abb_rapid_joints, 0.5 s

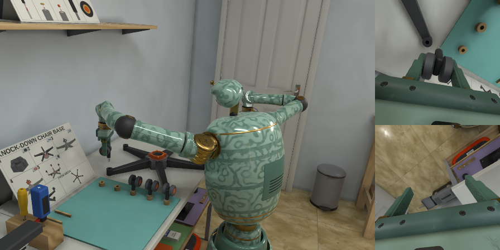R joints 61 113 -36 133 142 -105 61, 328 -428 161, 0 -1 -100, 0 100 -1, 110. L joints 133 51 -121 77 142 -105 96, 589 392 148, -3 0 -100, -67 75 2, 50. Torso joints 188. Base. Camera -636 1159 791, 64 -70 -32, -72 -69 7
T_ROB_R: MoveAbsJ [60.7,113.1,-36.5,133.3,141.7,-104.9,60.6], vmax, fine, tool0;
T_ROB_R: g_MoveTo 110.0;
T_ROB_L: MoveAbsJ [133.2,51.2,-120.7,77.5,142.0,-105.0,95.9], vmax, fine, tool0;
T_ROB_L: g_MoveTo 49.8;
Set_torso [188.1];
Set_base [0.0,0.0,0.0];

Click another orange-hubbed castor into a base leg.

T_ROB_R: MoveAbsJ [60.5,113.2,-36.4,133.3,141.6,-104.7,60.4], vmax, fine, tool0;
T_ROB_L: MoveAbsJ [128.6,48.2,-120.4,75.4,138.4,-99.3,126.4], vmax, fine, tool0;
T_ROB_L: g_MoveTo 39.9;
Set_base [-0.1,0.1,0.0];
